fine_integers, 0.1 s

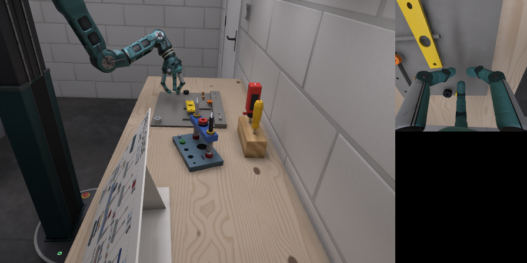R 455 193 75, 6 2 -100, -82 58 -4, 26, tips 0 -21 152, 18 11 152, -19 11 152. Base. Camera 499 -1008 547, 6 86 -51, 100 -4 4
45500,19328,7501,-14198,27369,-199,2623,0,-2107,15204,1849,1068,15182,-1890,1092,15240,0,0,0

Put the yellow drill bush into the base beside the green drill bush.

46473,25030,6965,-14692,27138,-35,2634,0,-2067,15189,1815,1033,15185,-1882,1129,15236,14,0,1
